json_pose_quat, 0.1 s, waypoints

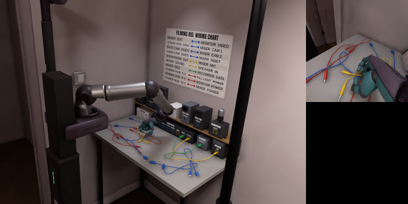R 479 -29 46, -40 -9 -91, -21 98 0, 10, tips 17 30 106, 18 65 108, 6 43 74, -10 40 66, -21 39 59. Base. Camera -594 -1186 858, 66 67 -34, 72 -69 5
{"arm": {"position": [0.479, -0.029, 0.046], "rotation": [0.206, 0.106, -0.973, 0.023], "gripper": 0.010, "thumb": [0.017, 0.030, 0.106], "index": [0.018, 0.065, 0.108], "middle": [0.006, 0.043, 0.074], "ring": [-0.010, 0.040, 0.066], "little": [-0.021, 0.039, 0.059]}, "base": [0.000, 0.000, 0.000]}

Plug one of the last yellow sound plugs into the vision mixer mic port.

{"arm": {"position": [0.475, -0.024, 0.044], "rotation": [0.207, 0.158, -0.965, 0.033], "gripper": 0.011, "thumb": [0.017, 0.029, 0.106], "index": [0.018, 0.066, 0.109], "little": [-0.021, 0.039, 0.058]}, "base": [0.000, 0.000, 0.001]}
